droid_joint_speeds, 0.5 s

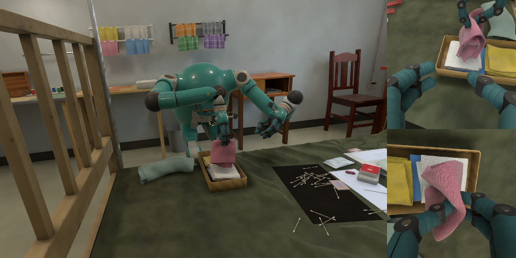R joints 116 49 -68 110 72 -94 84, 538 -39 196, 22 -1 -97, 97 3 22, 2, tips 0 -4 144, 12 14 146, -12 15 146. L joints 68 41 5 101 85 -94 40, 577 133 232, 10 -79 -61, -99 -6 -8, 42, tips 0 30 146, 12 -29 147, -12 -29 147. Torso joints 170. Base. Camera 1448 -365 597, -93 19 -32, 22 97 -6

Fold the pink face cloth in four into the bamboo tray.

[-0.12, -0.01, -0.09, 0.24, -0.23, 0.01, 0.24, 1.00, 0.000, 0.000, 0.000, 0.000, 0.000, 0.000, 0.000, 0.000, 0.000, 0.00, 0.00, 0.00, 0.00, 0.00, 0.00, 0.00, 0.67, 0.000, 0.000, 0.000, 0.000, 0.000, 0.000, 0.000, 0.000, 0.000, 0.000, 0.000, 0.000, 0.000]
